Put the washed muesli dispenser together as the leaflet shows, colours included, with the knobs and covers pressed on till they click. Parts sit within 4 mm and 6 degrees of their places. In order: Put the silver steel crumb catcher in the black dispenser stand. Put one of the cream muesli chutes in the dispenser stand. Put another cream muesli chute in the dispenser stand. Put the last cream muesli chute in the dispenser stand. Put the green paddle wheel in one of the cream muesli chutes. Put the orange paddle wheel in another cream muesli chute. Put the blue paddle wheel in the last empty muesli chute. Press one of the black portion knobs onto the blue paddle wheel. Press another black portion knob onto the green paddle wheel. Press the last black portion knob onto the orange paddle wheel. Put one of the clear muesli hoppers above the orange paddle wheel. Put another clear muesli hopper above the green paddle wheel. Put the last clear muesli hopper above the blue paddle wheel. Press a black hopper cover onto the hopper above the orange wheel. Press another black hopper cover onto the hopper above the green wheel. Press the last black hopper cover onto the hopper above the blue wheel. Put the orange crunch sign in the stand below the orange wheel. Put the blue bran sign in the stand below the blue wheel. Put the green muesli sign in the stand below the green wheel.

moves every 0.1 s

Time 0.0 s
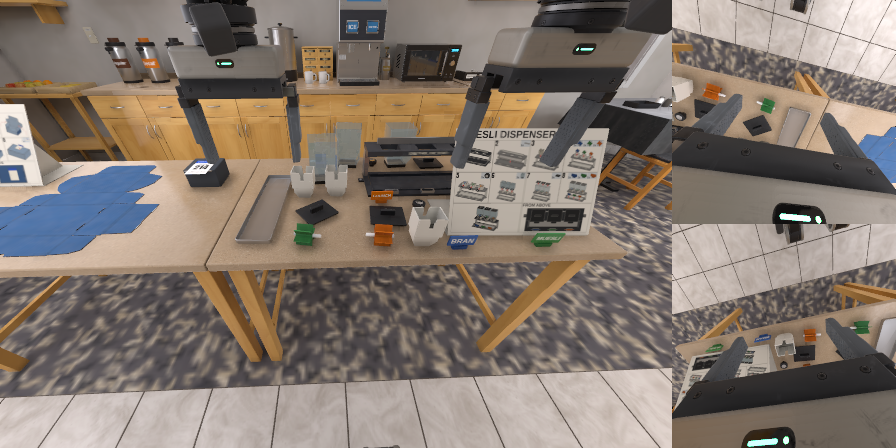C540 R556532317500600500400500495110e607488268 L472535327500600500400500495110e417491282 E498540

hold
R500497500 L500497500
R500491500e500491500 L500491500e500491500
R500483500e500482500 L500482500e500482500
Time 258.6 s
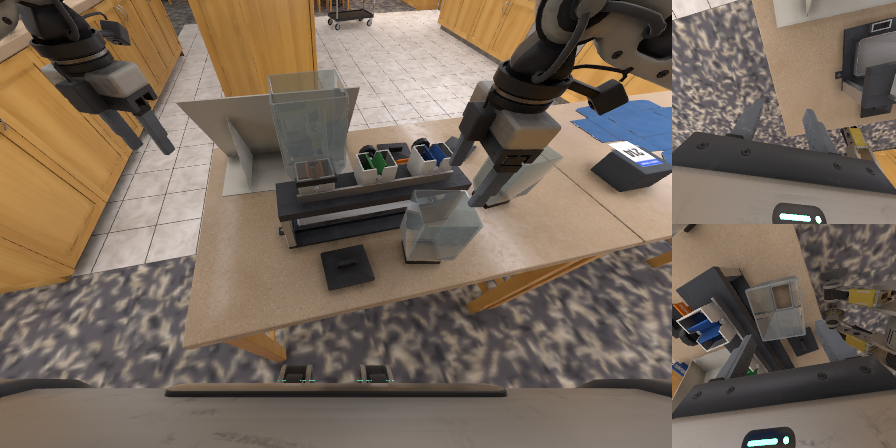C554 R555562317500600501503501400084e616526281 L419563335500600500598500478056e385529275 E500554

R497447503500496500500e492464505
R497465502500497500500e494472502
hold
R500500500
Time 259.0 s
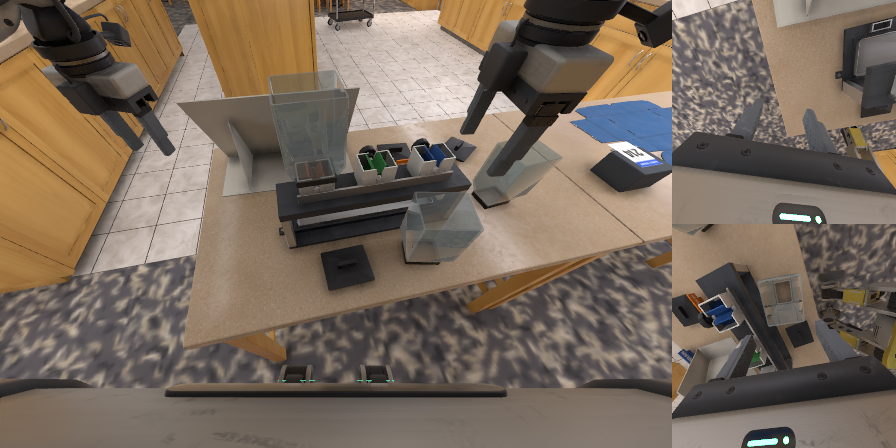C554 R554550318500600500507500400084e614515283 L419563335500600500598500478056e385529275 E500554

hold
R500500500
R500500500500500500503
R500505500
R501513500500501500512e503498496
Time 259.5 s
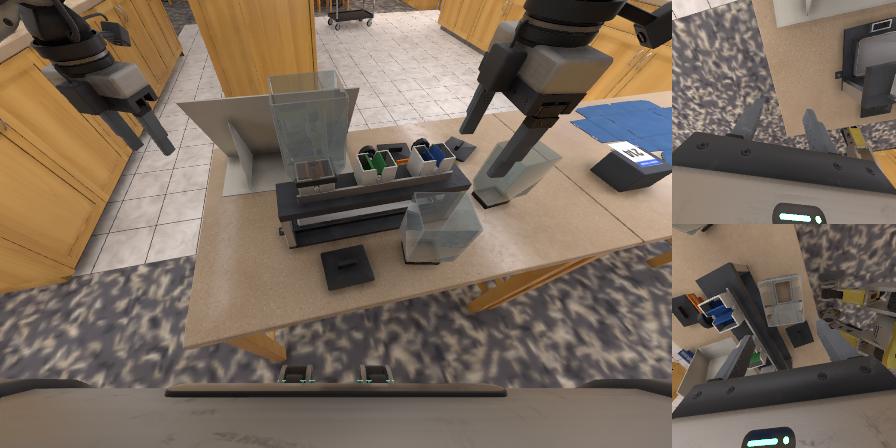C554 R554551318500600500507500400087e614516283 L419563335500600500598500478056e385529275 E500554

R502526500500502500500e505501494
R503538501500503500511
R504546501500504500500
R504547501500504500500
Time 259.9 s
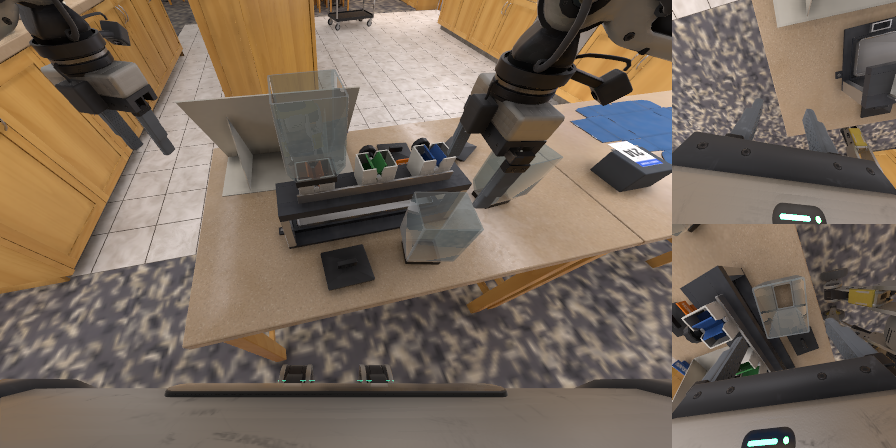C554 R555566318500600500503500400110e616519281 L419563335500600500598500478056e385529275 E500554

R503538500500503500500
R501524500
R500512500
hold
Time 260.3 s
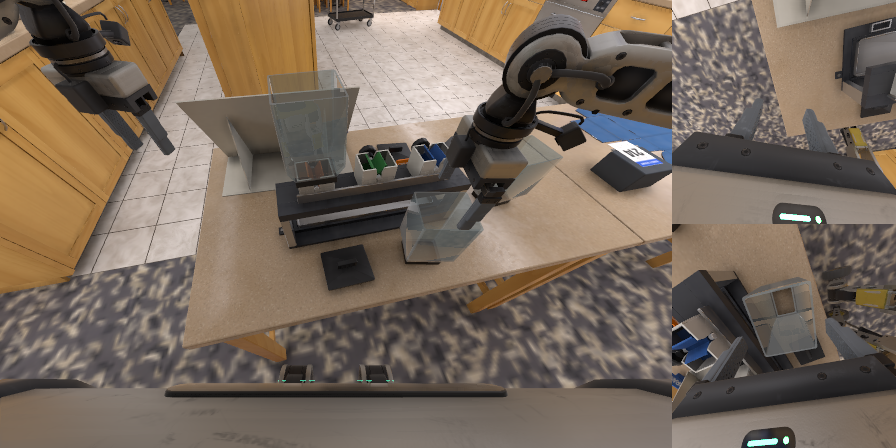C554 R556577318500600500500500400110e617524280 L419563335500600500598500478056e385529275 E500554

hold
R500501500
R500508501
R500516501
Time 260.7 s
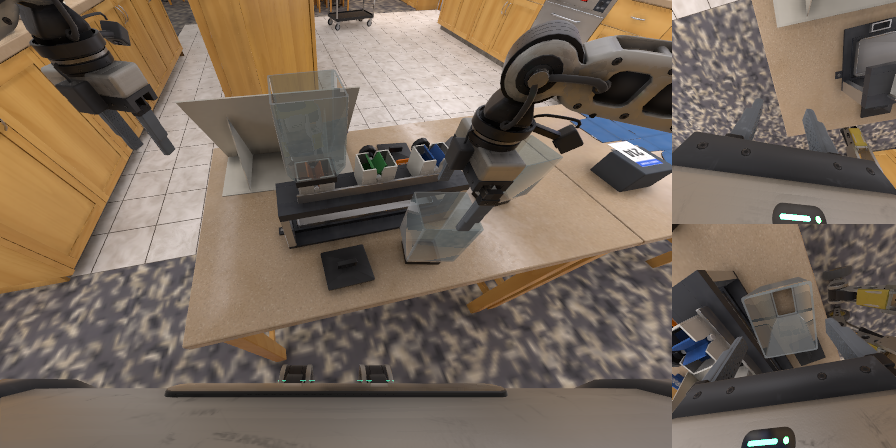C554 R556579318500600500500500400110e617525280 L419563335500600500598500478056e385529275 E500554

R500524500
R500528500
R500528500
R500524500
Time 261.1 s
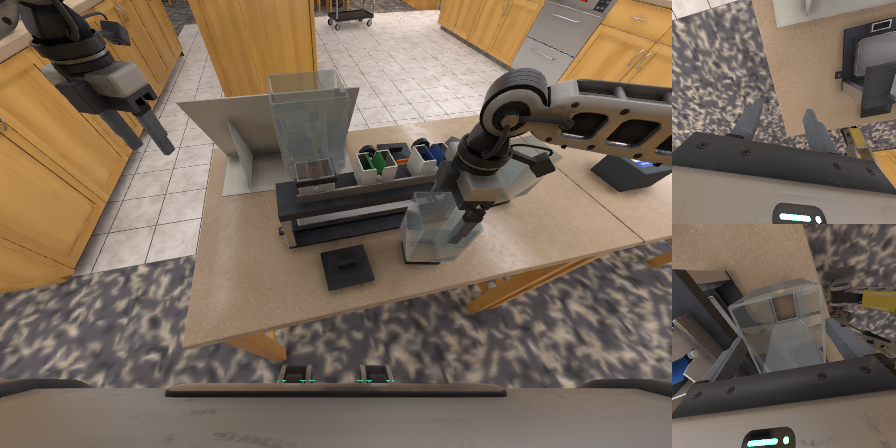C554 R556590318500600500500500400110e616529280 L419563335500600500598500478056e385529275 E500554

R500516499e500504500
R500508500e499499501
hold
R500501500
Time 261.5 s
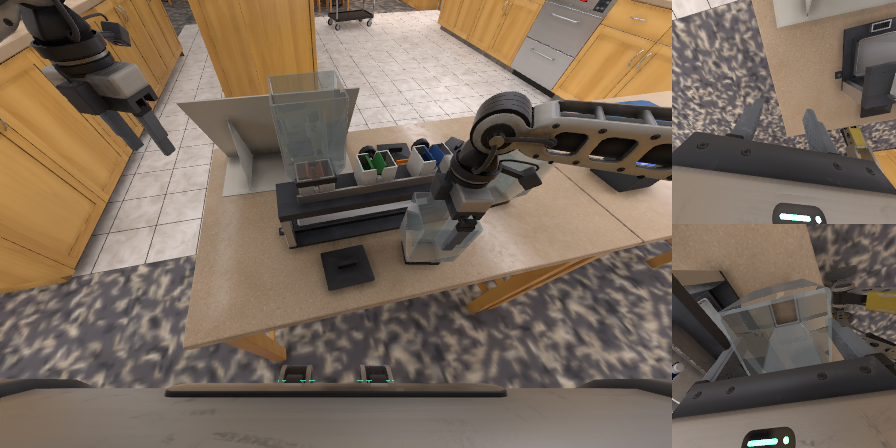C554 R556595318500600500500500400110e616530281 L419563335500600500598500478056e385529275 E500554

hold
R500500500500501501474
hold
R500500500500500500500
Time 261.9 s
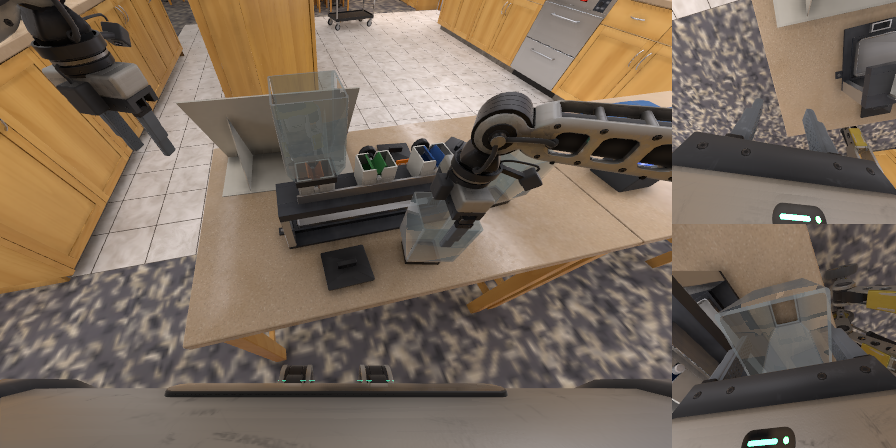C554 R556595318500600500499500400096e616530280 L419563335500600500598500478056e385529275 E500554

hold
hold
hold
R500494500
R500486500
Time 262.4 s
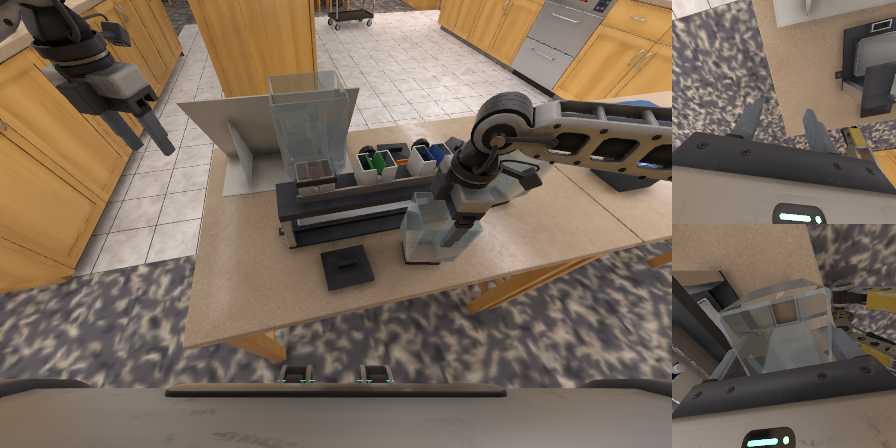C554 R556594318500600500499500400096e616530280 L419563335500600500598500478056e385529274 E500554

R500472501500499500500
R500460500500498500500
R499450500500497500500
R500446500500497500500
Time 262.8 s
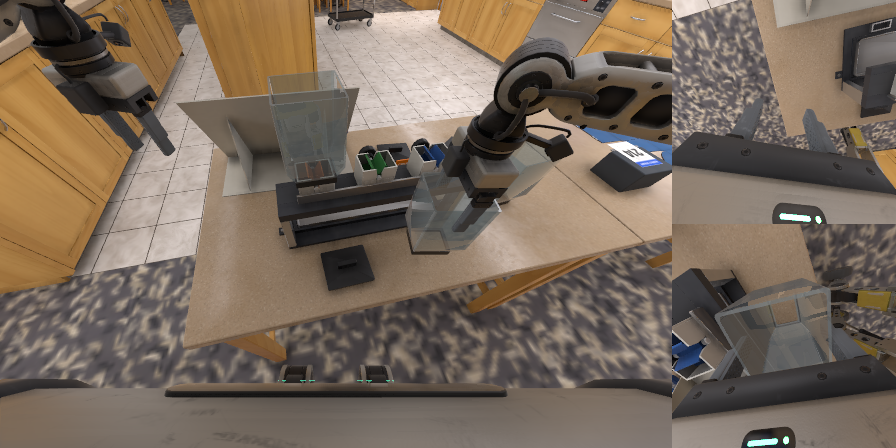C554 R556579318500600500502500400096e617525280 L419563335500600500598500478056e385529274 E500554

R500445500500496500500
R500445500500496500500
R500444500500496500500e494476502
R499445501500496500500e493471501
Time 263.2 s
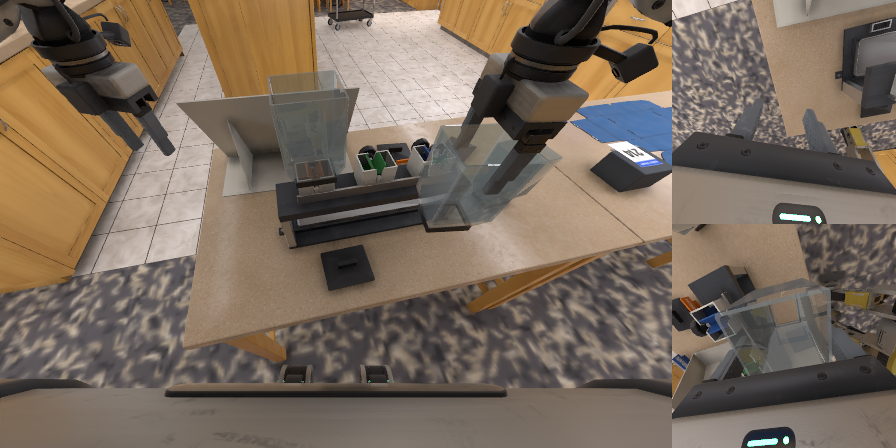C554 R556555318500600500508500400096e615515280 L419563335500600500598500478056e385529274 E500554

R495451504500496500500e489467502
R489459510500496500500e484467505
R478474520501497500500e475475515
R468487529501497500500e467484525
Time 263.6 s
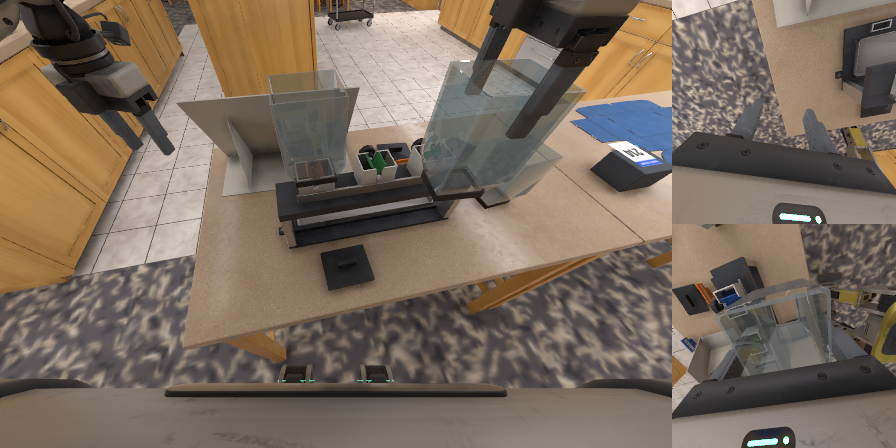C554 R551537323500600500513500401096e608502284 L419563335500600500598500478056e385529275 E500554

R462496535500496500500
R460499537500496500500
R460501537501496500500
R461502535501497500500
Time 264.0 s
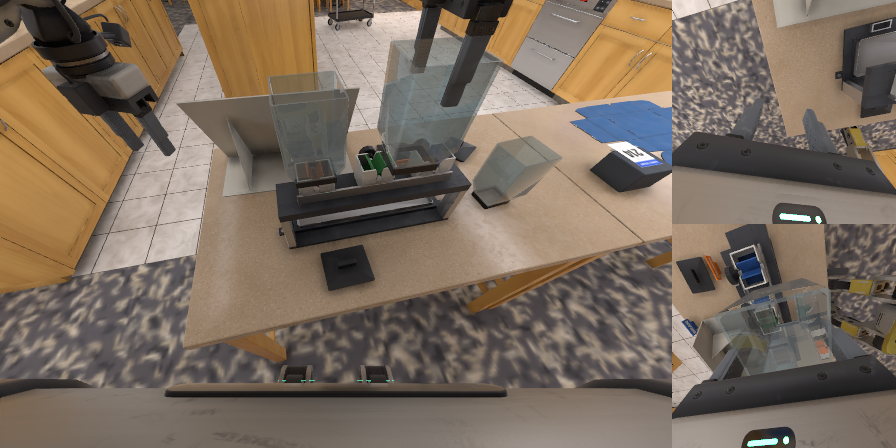C554 R534536338500600499519499402096e589500296 L419563335500600500598500479056e385529274 E500554

R468507529501497500500
R478512521
R489513511
R496511504
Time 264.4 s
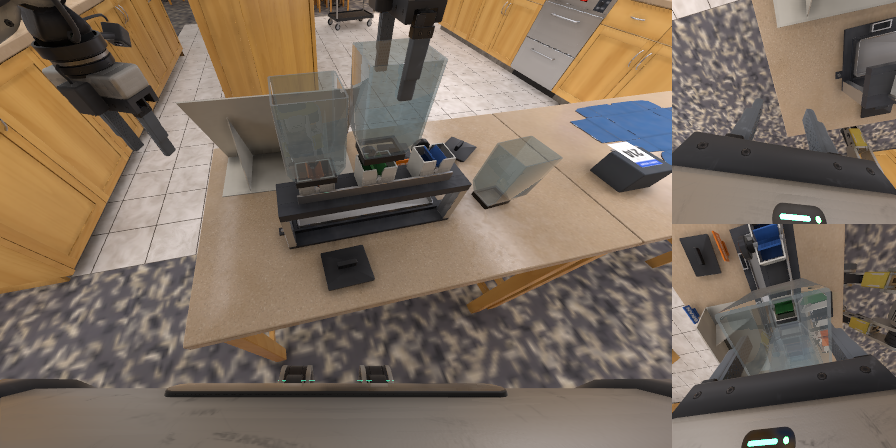C554 R523540347500600500522500402096e577501301 L419563335500600500598500478056e385529274 E500554

hold
hold
hold
R500502500
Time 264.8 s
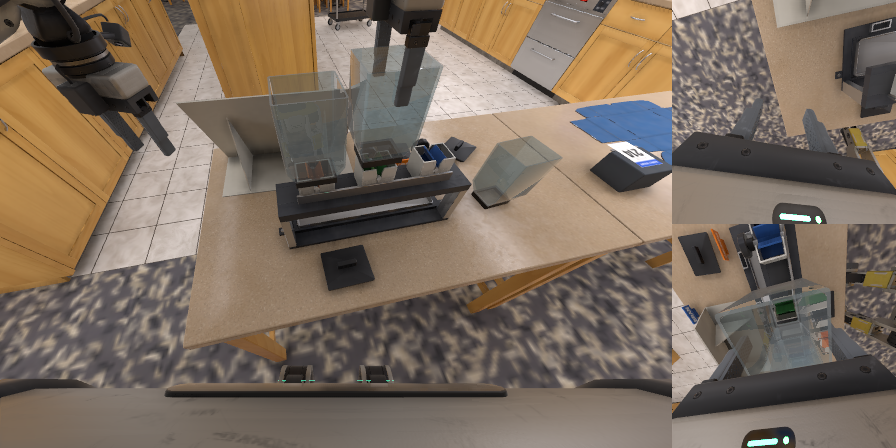C554 R523542347500600500522500402096e577502301 L419563335500600500598500478056e385529274 E500554

R500505500
R500507500499499500500
R500508500
R500510500
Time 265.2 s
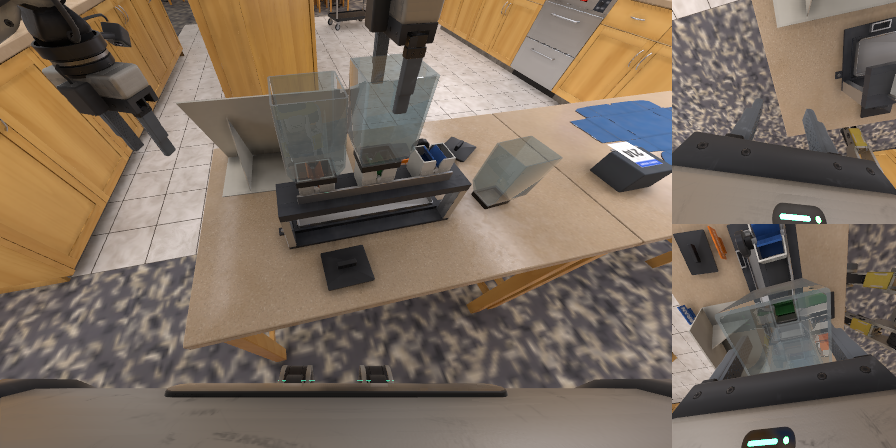C554 R523545347500600499523499403096e577503302 L419563335500600500598500478056e385529274 E500554

R500510500
R500508500
R500506500
hold
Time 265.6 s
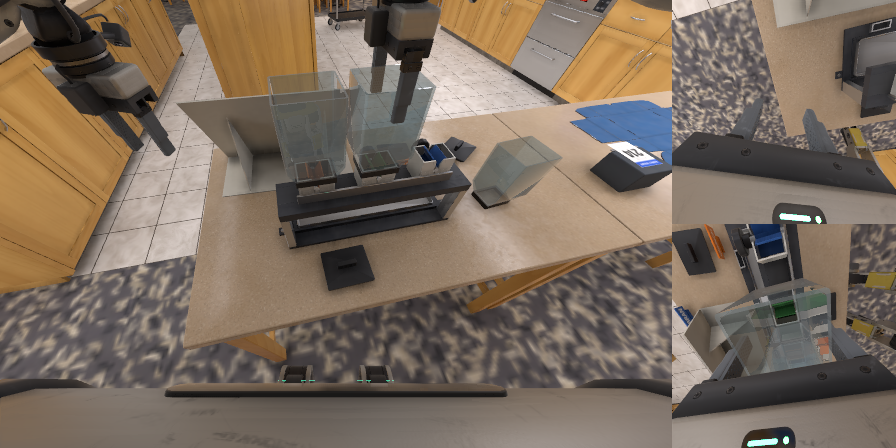C554 R523549347500600500523500403096e578505302 L419563335500600500598500478056e385529274 E500554

hold
R500501500500500500514
hold
hold
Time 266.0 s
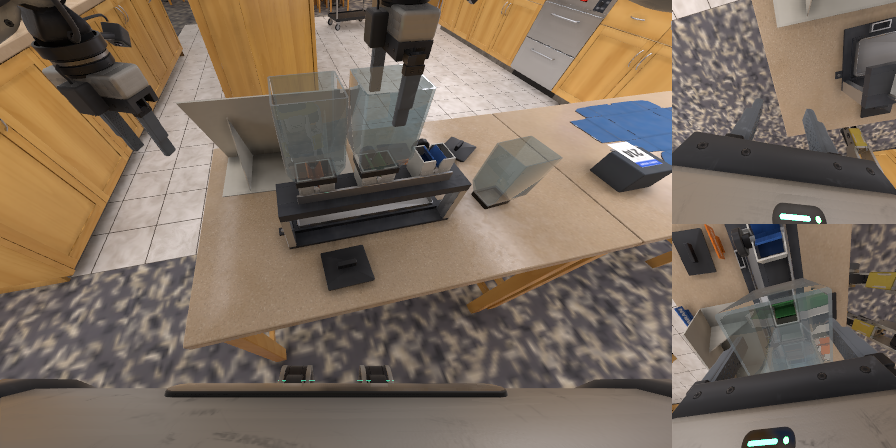C554 R523549347500600500523500403110e578505302 L419563335500600500598500478056e385529274 E500554

hold
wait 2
R500494500
R500488500
R500478500
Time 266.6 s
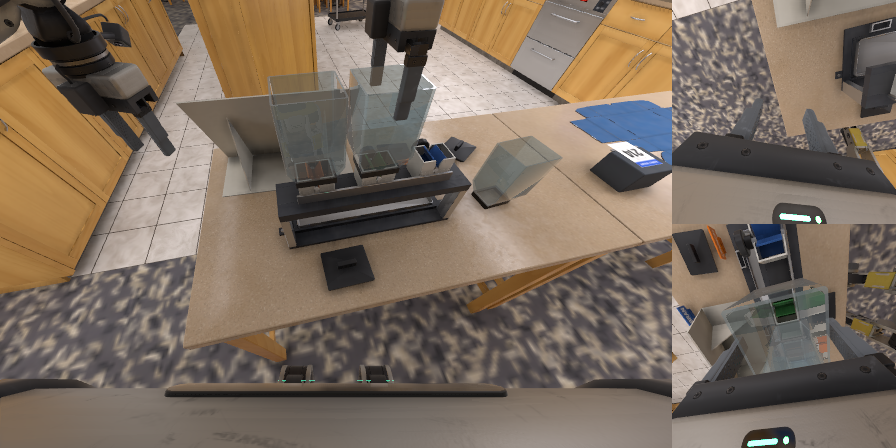C554 R523546347500600500523500403110e578504302 L419563335500600500598500478056e385529275 E500554

R501471500
R507470501
R516475503500500499500
R531484506501500497500
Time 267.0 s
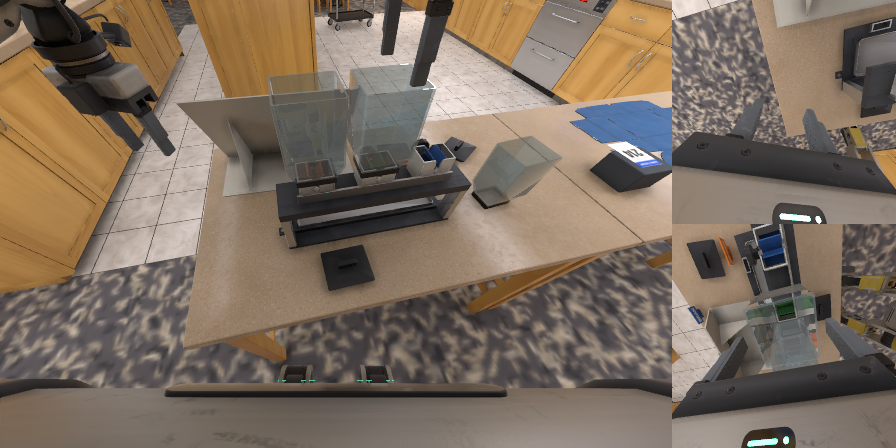C554 R528534348501600500523500403110e577499300 L419563335500600500598500478056e385529275 E500554

R543492508501499496500e519489488
R551498509501499496500e524491486
R553499510501499496500
R554500510501499496500
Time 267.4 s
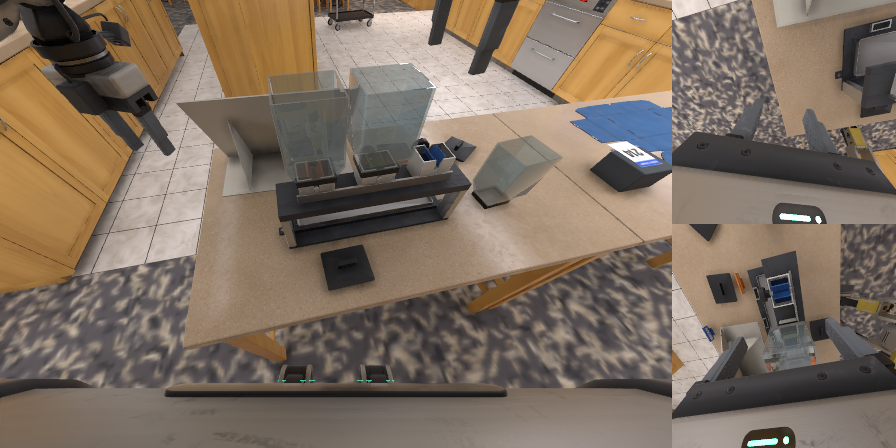C554 R550532352507600502524500403110e586496296 L419563335500600500598500478056e385529275 E500554

R554500510501499496500
R554500509502499496500
R554500509502499496500
R554501510501499495500
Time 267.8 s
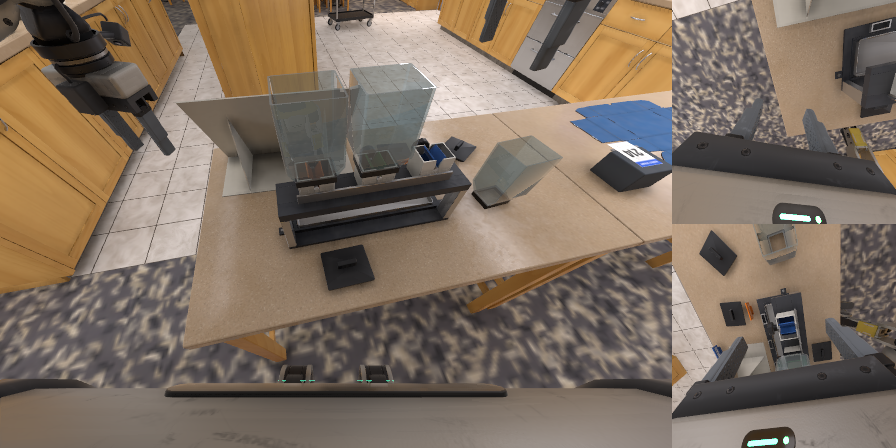C554 R573532357512599504526501403110e595498292 L419563335500600500598500478056e385529275 E500554

R552503510501499495500
R547511509501499496500
R543521508501499496500
R537532507501499495500
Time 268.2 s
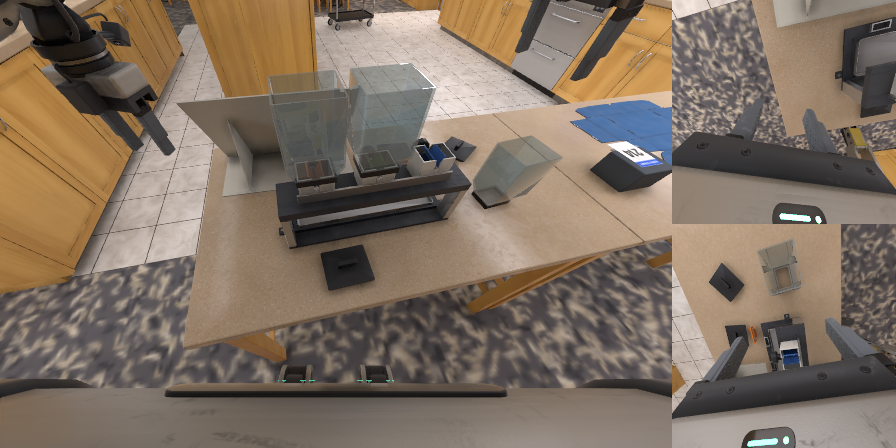C554 R593539361518598505528500404110e600501290 L419563335500600500598500478056e385529275 E500554

R532540506502499495500
R530544506502499496500
R531544506501499496500
R530544505501499496500
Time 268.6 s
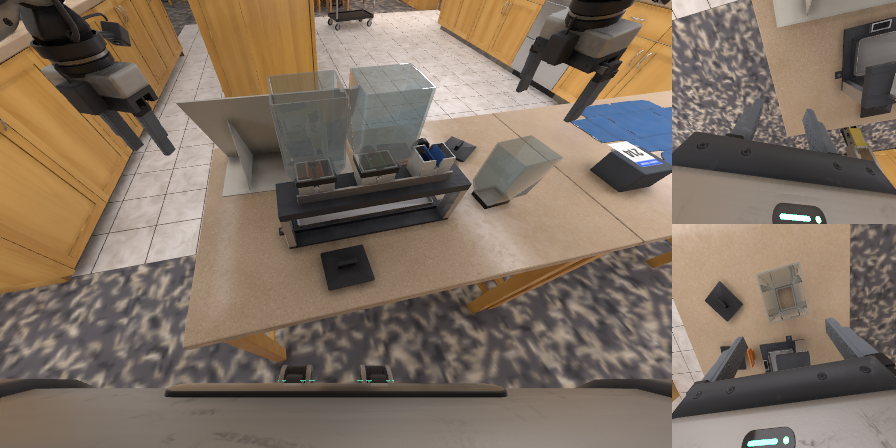C554 R605555363523597507529500404110e606510289 L419563335500600500598500478056e385529275 E500554

R529543505501499496500
R526541505501499496500
R522537504501500497500
R514526503501500498500
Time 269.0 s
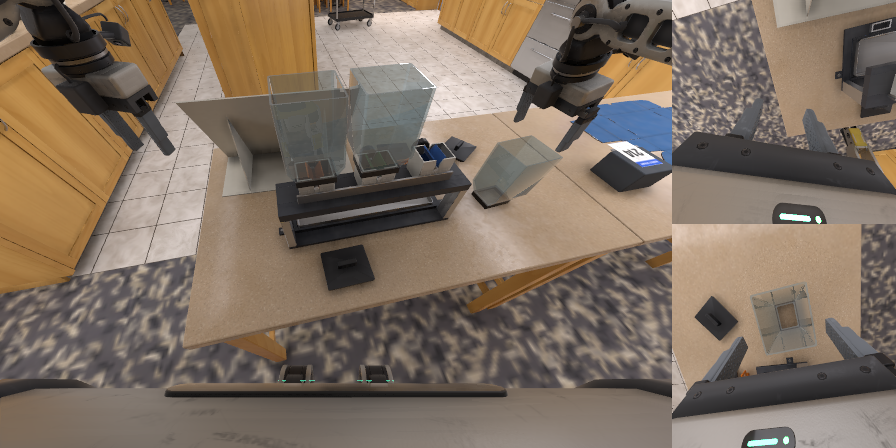C554 R617575365529595509530500405110e608517289 L419563335500600500598500478056e385529274 E500554

R507515501
R502506500
hold
hold
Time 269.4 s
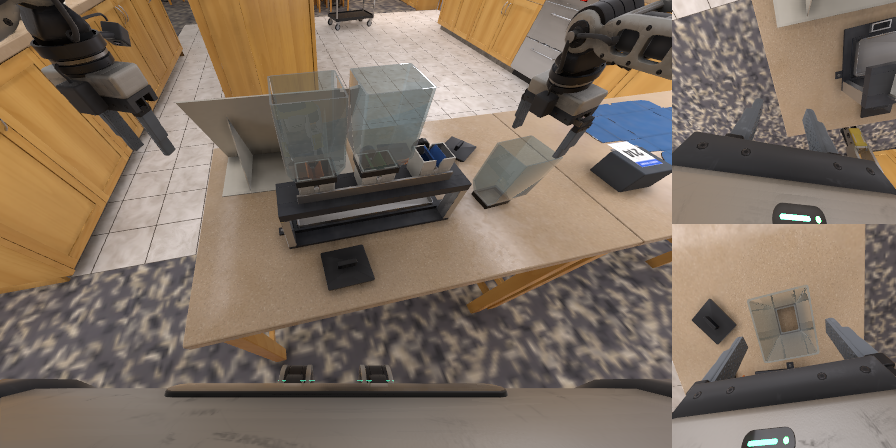C554 R618577365529595509530500405110e608519289 L419563335500600500598500478056e385529275 E500554

R501508501
R502517502
R503526502
R504529501
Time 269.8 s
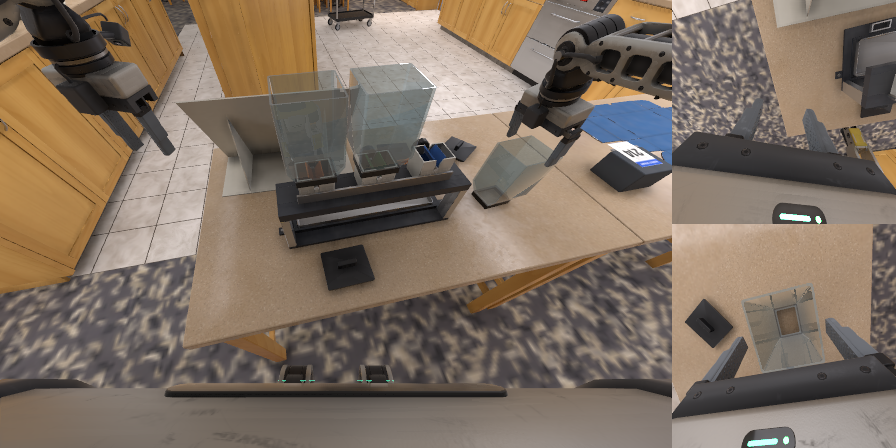C554 R619585366529595509530500405110e608522289 L419563335500600500598500478056e385529275 E500554

R504529501
R503525501
R502517501
R501509501
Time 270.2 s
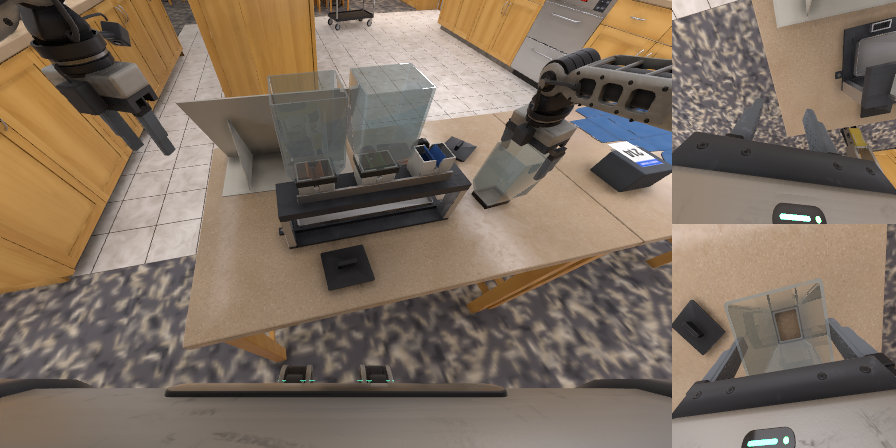C554 R620594366529595509530500405110e607527291 L419563335500600500598500478056e385529275 E500554

hold
hold
R500500500500499500474
hold
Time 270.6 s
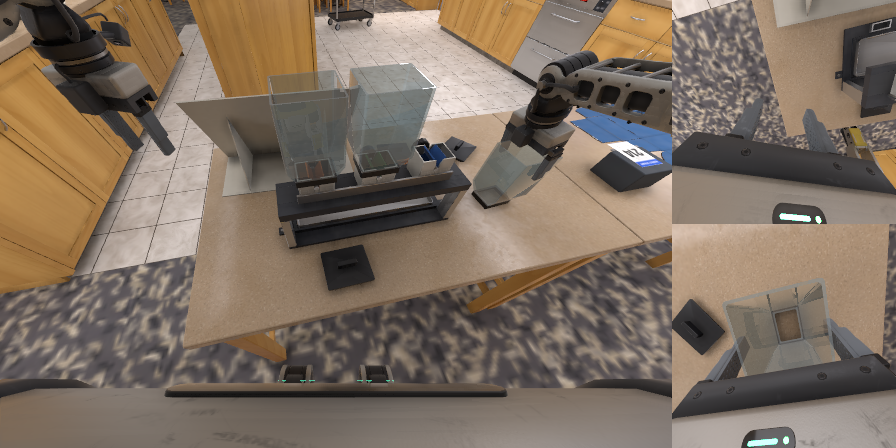C554 R620595366529595509531500405095e606528291 L419563335500600500598500478056e385529275 E500554

hold
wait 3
R500494500
R499487500
R496475500501501500500
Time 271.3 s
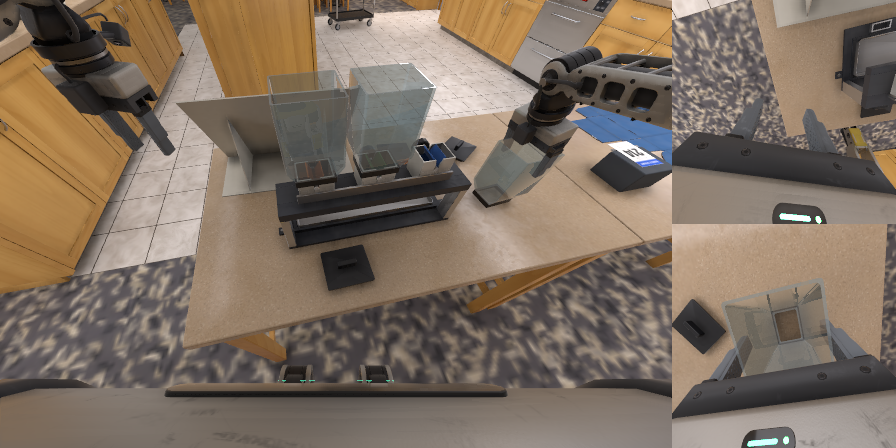C554 R620593366529595509531500405096e607526290 L419563335500600500598500478056e385529274 E500554

R492464498
R488455498500501500500
R485452497
R482451497500501500500
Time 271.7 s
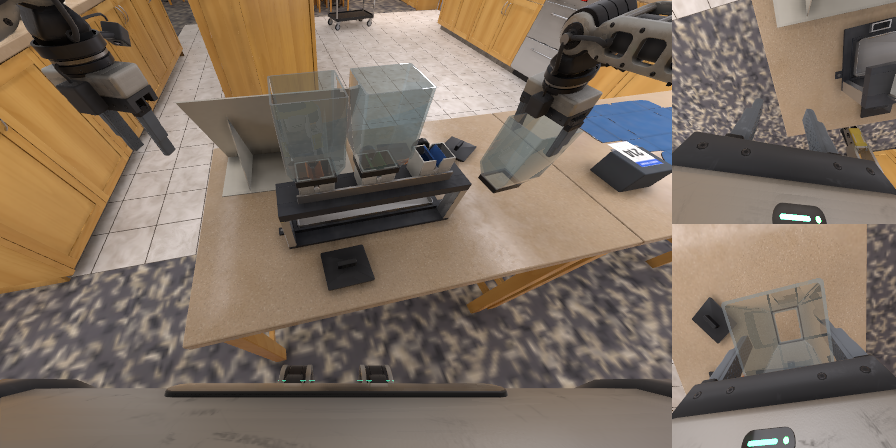C554 R615575365529595509529500404096e608519289 L419563335500600500598500478056e385529274 E500554

R482450497
R482450497500502500500e492476501
R482450497e490475502
R481451497500501500500
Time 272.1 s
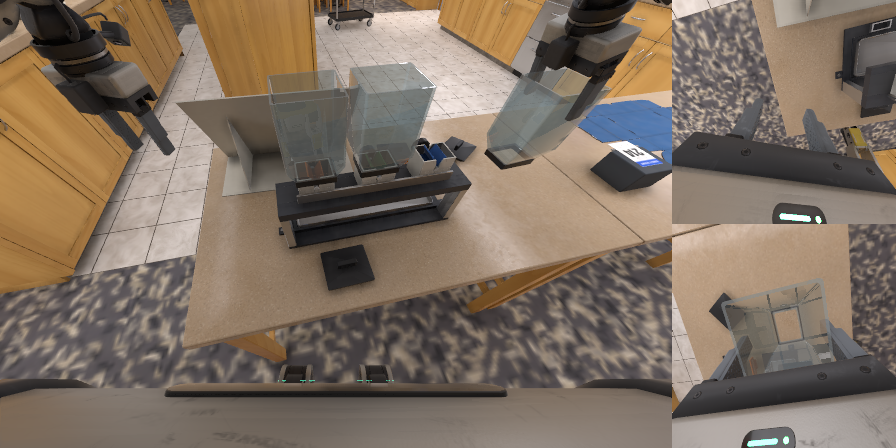C554 R608554364530595509527500404096e605509289 L419563335500600500598500478056e385529275 E500554

R480454497500501500500
R474463495500502500500
R466473494
R457485493500501500500
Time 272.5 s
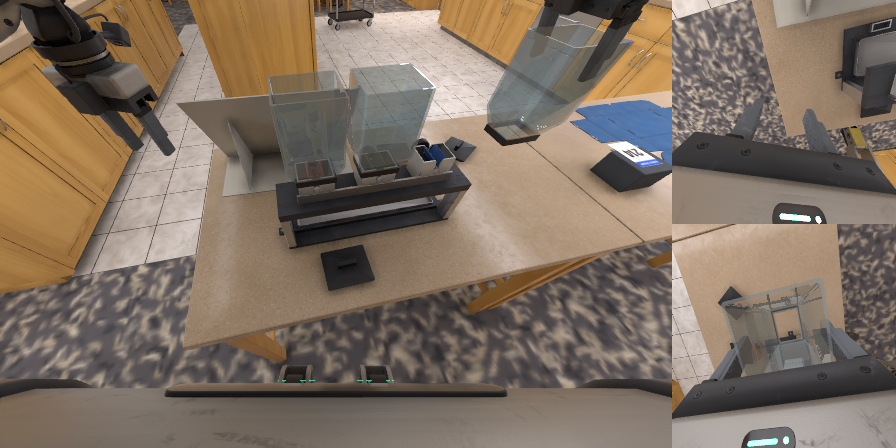C554 R596538362530595508526500403096e600502290 L419563335500600500598500478056e385529275 E500554

R451494492500501500500
R448499491500501500500
R449500491500501500500e482490507
R450501491499501500500e478487506
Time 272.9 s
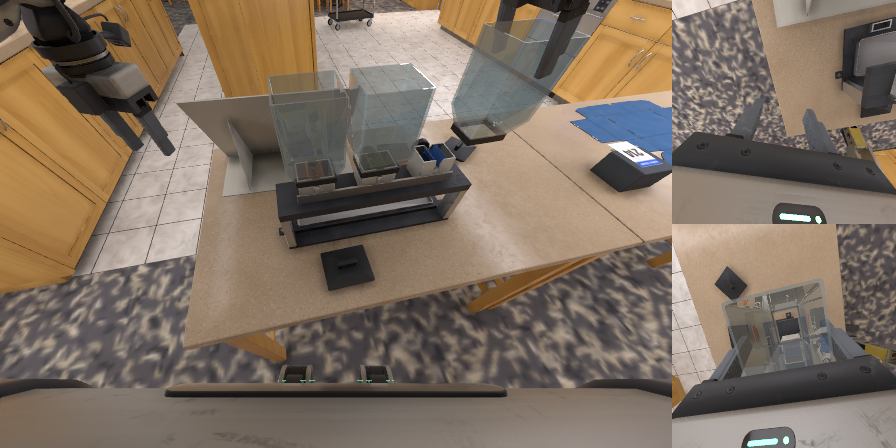C554 R575536358530595508524500403096e594499293 L419563335500600500598500478056e385529274 E500554

R453502492500501500500e478490508
R463507494500501500500
R474511496500501501500
R487512498
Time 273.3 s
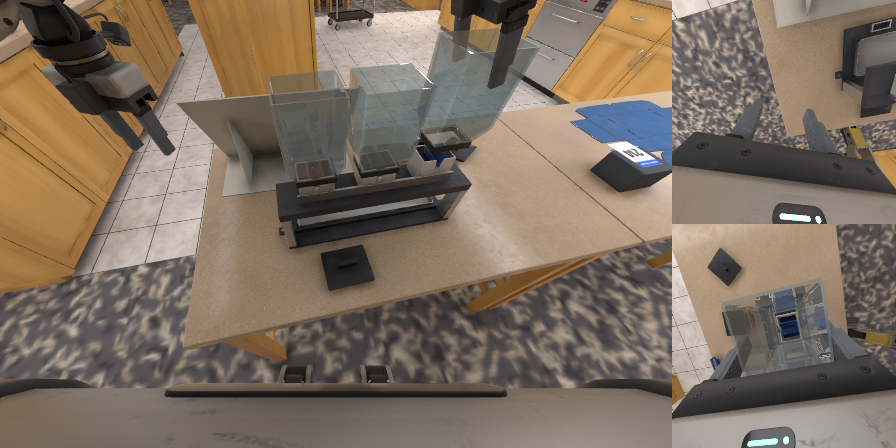C554 R559539355530595507522500403096e587497296 L419563335500600500598500478056e385529275 E500554

R496509499
R500505499
hold
R500499500
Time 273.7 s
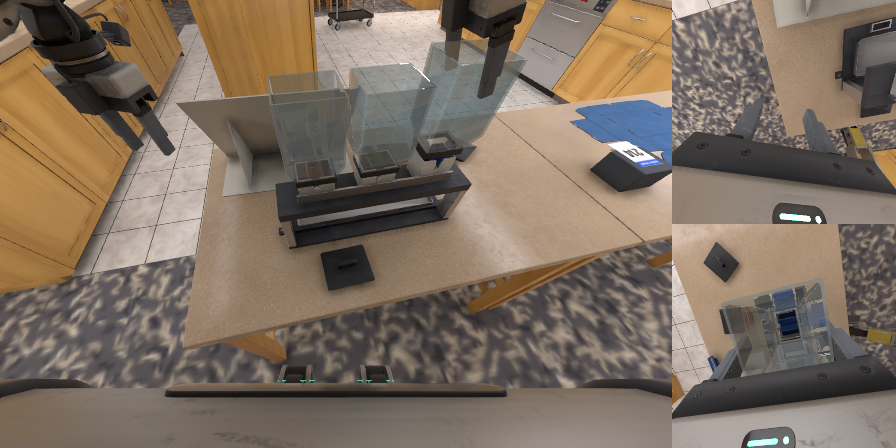C554 R557542355530595507522500402096e587498296 L419563335500600500598500478056e385529275 E500554

hold
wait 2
R500501500
R500504500
R500507500
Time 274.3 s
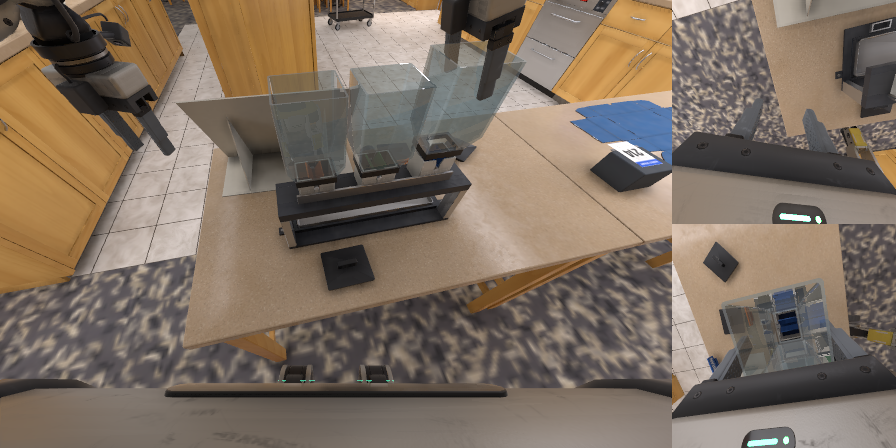C554 R558543355530595507522500402096e587498296 L419563335500600500598500478056e385529275 E500554

R499509500
R499510500
R500510500
R501508500
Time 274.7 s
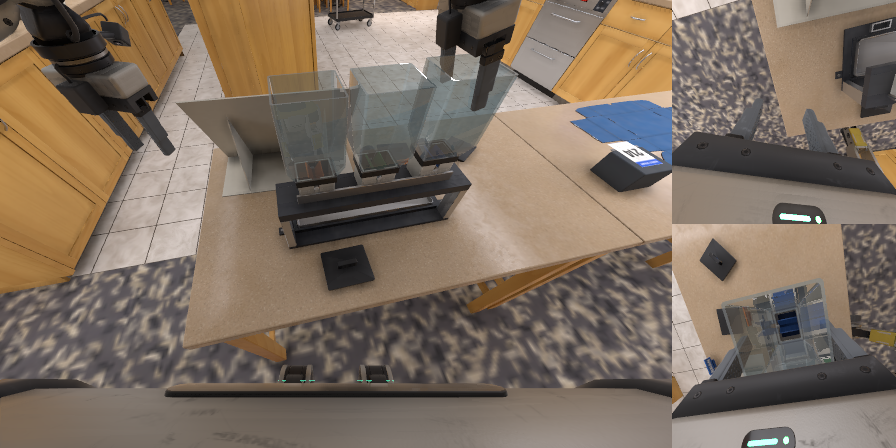C554 R557548355530595507522500402096e588500297 L419563335500600500598500478056e385529274 E500554

R500506500
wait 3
R500501500500500500514
hold
hold
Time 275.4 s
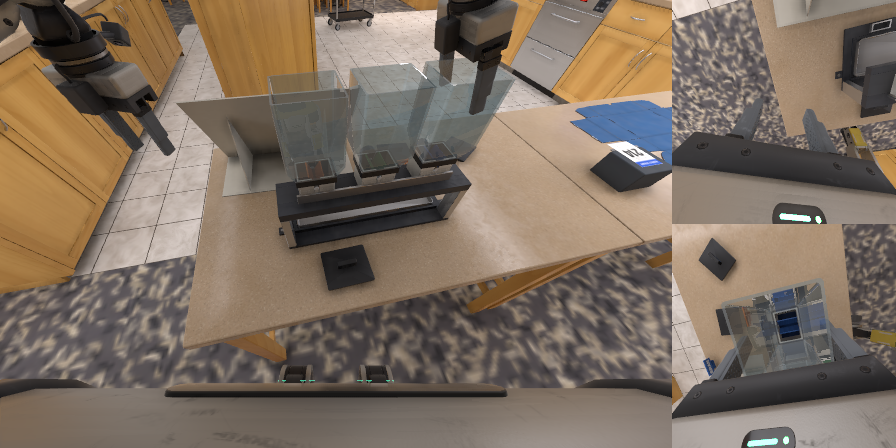C554 R557548355530595507522500402096e588501297 L419563335500600500598500478056e385529275 E500554

hold
hold
hold
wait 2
R499494500 L506500495500502500500
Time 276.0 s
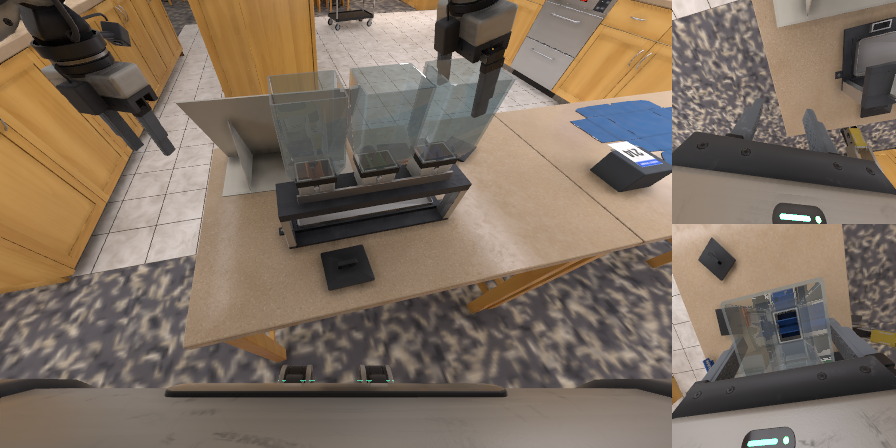C554 R557549355530595507522500402110e588501297 L419563335500600500598500478056e385529275 E500554

R496488499 L513500488500504500497
R493478498 L522500478500508500500
R492471497 L531500470500511500497
R496467495500500502500e493479493 L537500465500512500500
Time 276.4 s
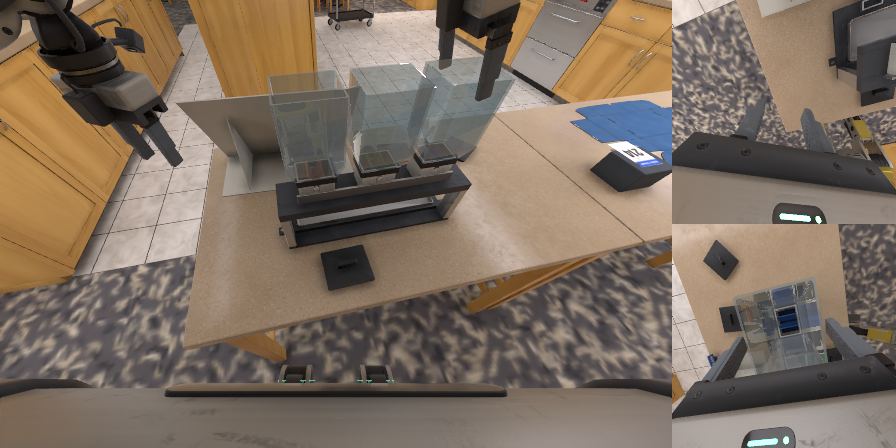C554 R555540354530595507522500402110e586497296 L429563326500600501595500468050e384529273 E500554

R504466492499500504500e500475486 L539500463499513500500
R518469486498500507500e515480481 L539499463499513500500e503495505
R530475482498500509500e528486475 L540500463500513500496e505491508
R539484479498500511500e537495472 L541500464500513499500e510493514
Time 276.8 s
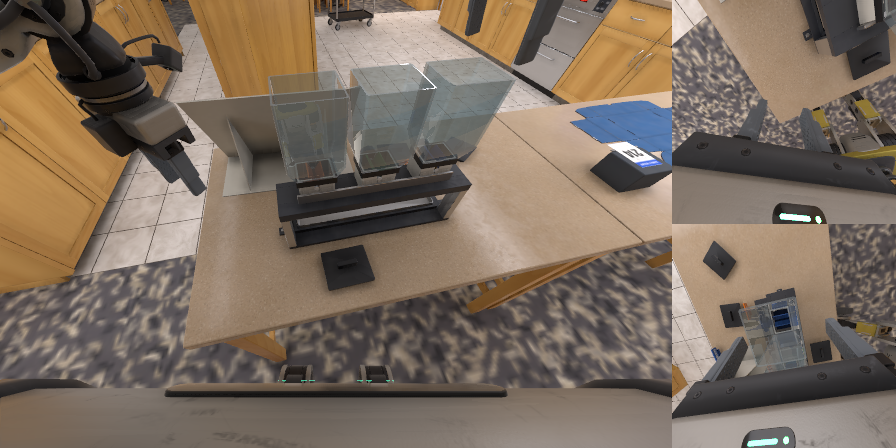C554 R562527349521598505522500402110e591489288 L445563311499600501587501450046e386528275 E500554

R542492477497500512500e541504472 L542500467499514499497e516497521
R542497476497500511500 L545499475499514500500
R540500478497500510500 L548500483499513500500e531487533
R530500484498500507500 L548505490499513500500e536489533
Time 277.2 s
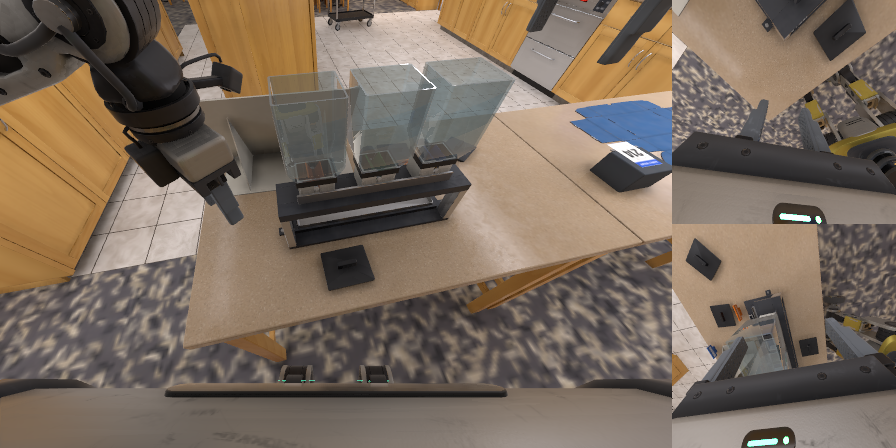C554 R579525339504600501522500403110e608492277 L465563300499600500575501434043e396525287 E500554

R518500490499500504500 L546512497500513499497e539497530
R507500496499500502500 L541524502500513499500
L535533506500513499500
L532540508500513499500
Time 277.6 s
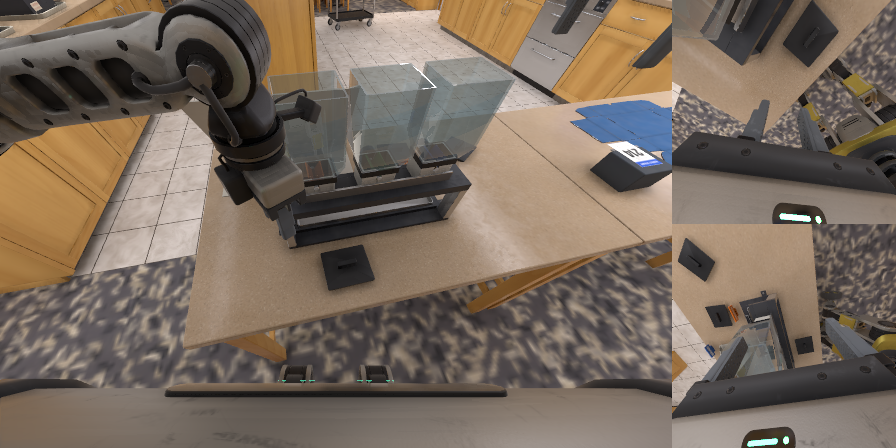C554 R584525337500600500522500403110e612494274 L482572300499600500561500421040e411527298 E500554

L531543509500513499500
L530545509500514499500
L529545509500514500497
L529545509501513500500
